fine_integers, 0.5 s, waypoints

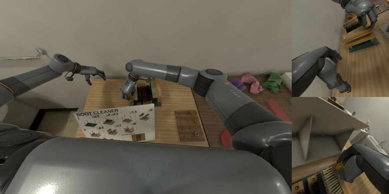R 452 135 156, 1 0 -100, -72 69 0, 20, tips 15 28 123, 25 65 125, 6 65 123, -13 41 57. L 542 381 192, 0 0 -100, -58 82 0, 82, tips 17 2 124, 28 -96 125, 6 -96 125, -13 -41 66. Base. Head 4 60. Camera 116 4 741, 50 4 -87, 7 -100 0
45187,13480,15622,-12307,28840,-20,2048,1518,2831,12303,2516,6519,12473,560,6539,12343,-1341,4138,5703,54155,38055,19184,9539,-29915,63,8180,1662,240,12368,2805,-9572,12493,560,-9608,12468,-1315,-4067,6644,0,0,0,695,10476

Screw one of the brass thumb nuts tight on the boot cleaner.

45097,13607,15600,-3993,31109,-40,544,2216,5793,11113,2413,4782,11857,560,5437,11835,-1341,4338,5603,54176,38123,19148,9540,-29914,59,8257,1657,287,12366,2814,-9566,12489,560,-9608,12466,-1337,-4077,6595,0,0,3,702,10475
